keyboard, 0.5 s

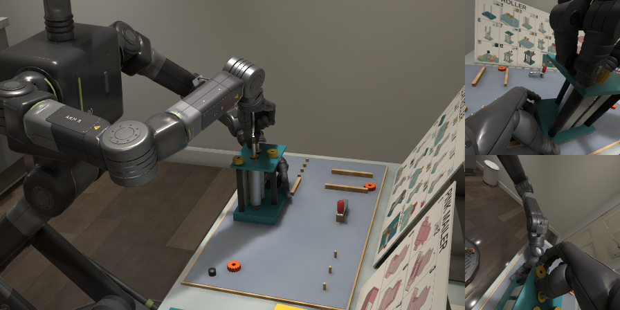R 7 652 1375, -1 100 0, 26 0 97, 18, tips 14 31 124, 24 64 126, 6 63 125, -10 40 64, -21 39 58. L 38 794 1371, -23 64 -73, -95 1 31, 67, tips 16 8 124, 16 -104 124, 6 -45 63, -10 -43 56, -22 -42 51. Base. Camera 821, -3 45 89, 100 6 0

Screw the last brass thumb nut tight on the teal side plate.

R> a1 e46 x15 thumb 1 2 -1 index -1 -1 0 middle 0 -2 0 ring 0 0 -4 little 0 1 -4 L> x15
